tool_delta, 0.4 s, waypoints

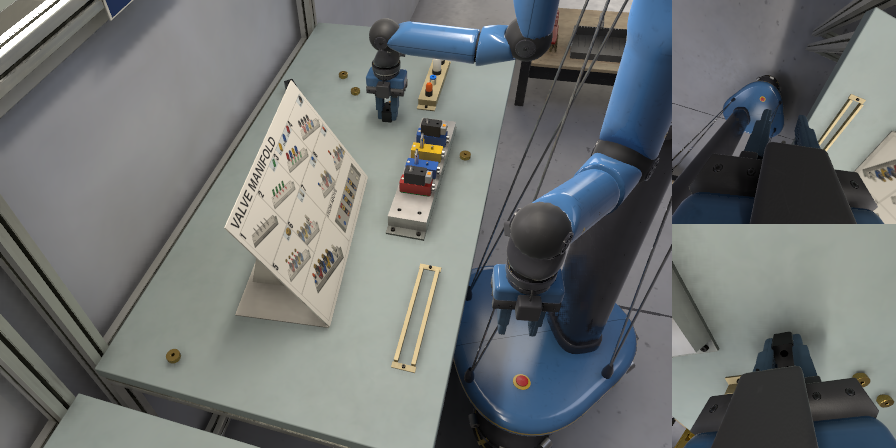R 53 936 1247, 1 100 0, -96 0 28, 26. L 217 813 513, 0 100 0, -99 0 13, 36. Base. Camera 953, -6 73 68, 100 9 0

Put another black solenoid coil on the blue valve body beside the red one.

R518490449500500514474 L500500500 B500500500
